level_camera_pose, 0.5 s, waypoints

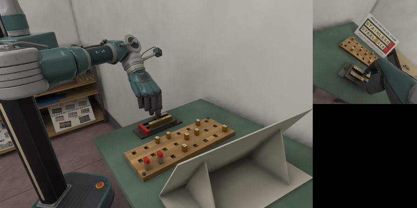R -35 308 583, 2 100 -3, 50 -3 -86, 8, tips 15 31 125, 15 65 126, 7 45 67, -10 41 59, -21 40 53. Camera 353, -4 43 90, 100 9 0
R491577396502600497550497414008t500500500i500500500m500500500r500500500l500500500

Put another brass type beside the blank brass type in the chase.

R509575391501600498550497414009t500499500i500499500m500500503r500498505l500500504
